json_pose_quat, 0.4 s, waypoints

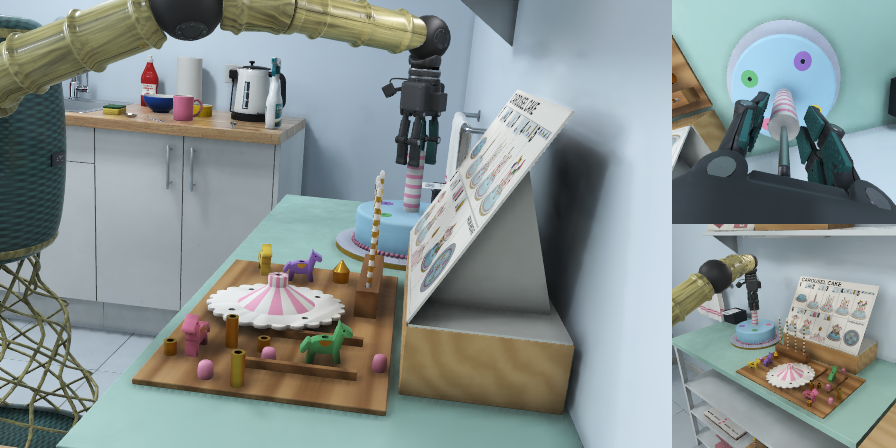R 952 -16 1038, 1 0 -100, 60 80 1, 48. Base. Camera 852 -1409 1244, -4 97 -25, 100 6 8
{"arm": {"position": [0.952, -0.016, 1.038], "rotation": [0.005, 0.314, 0.949, 0.001], "gripper": 0.048}, "base": [0.000, 0.000, 0.000]}

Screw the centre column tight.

{"arm": {"rotation": [0.005, 0.087, 0.996, -0.001]}}
